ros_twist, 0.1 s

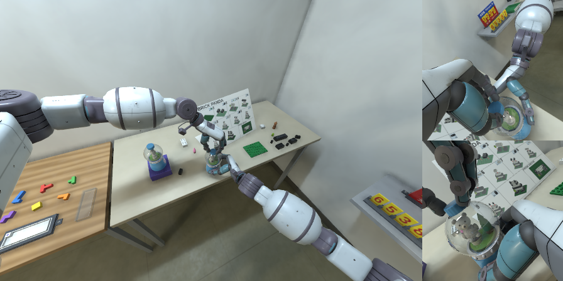R 618 12 35, 24 83 -50, 96 -27 1, 72, tips 22 9 153, 30 100 154, 6 103 154. L 617 17 167, 1 0 -100, -2 100 0, 22, tips 24 -35 153, 34 -79 155, 9 -77 154. Head 3 45. Camera 155 4 691, 71 4 -71, 5 -100 0

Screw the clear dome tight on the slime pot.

right_twist: {linear: {x: 0.000, y: 0.001, z: 0.000}, angular: {x: 0.00, y: 0.00, z: 0.00}}
right_gripper: {position: 0.057}
right_thumb: {thumb_x: 0.000, thumb_y: 0.000, thumb_z: 0.000}
right_index: {index_x: 0.000, index_y: 0.000, index_z: 0.000}
right_middle: {middle_x: 0.000, middle_y: 0.000, middle_z: 0.000}
left_twist: {linear: {x: -0.005, y: 0.006, z: -0.003}, angular: {x: -0.02, y: -0.03, z: -1.34}}
left_gripper: {position: 0.007}
left_thumb: {thumb_x: 0.000, thumb_y: 0.000, thumb_z: 0.000}
left_index: {index_x: 0.000, index_y: 0.000, index_z: 0.000}
left_middle: {middle_x: 0.000, middle_y: 0.000, middle_z: 0.000}
head: {pan: 0.00, tilt: 0.00}
